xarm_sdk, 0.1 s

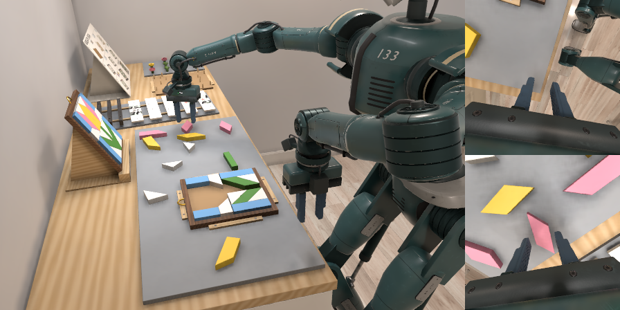R 499 -568 53, 0 0 -100, 89 -46 0, 44. L 312 141 95, 1 0 -100, -100 -3 -1, 30. Base. Camera 604 845 645, -16 -87 -47, -98 21 -6
right.set_servo_cartesian([498.7, -568.4, 52.9, 180.0, -0.1, 62.7])
right.set_gripper_position(337)
left.set_servo_cartesian([311.7, 141.4, 94.8, -179.3, 0.2, -88.2])
left.set_gripper_position(233)
base.move(0.0, 0.0, 0.0)

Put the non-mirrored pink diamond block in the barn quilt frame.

right.set_servo_cartesian([498.7, -568.2, 40.4, 180.0, -0.1, 62.7])
left.set_servo_cartesian([311.8, 141.2, 94.5, -179.3, 0.2, -88.2])
